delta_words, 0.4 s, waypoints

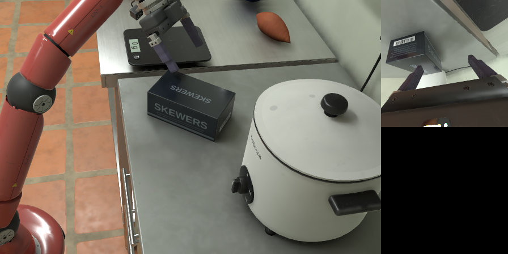R 28 585 841, 56 77 -30, 47 0 88, 110. Camera 1584, 5 70 71, 100 -7 0

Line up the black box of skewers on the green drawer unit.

R left 18 down 4 near 87 ccw 1
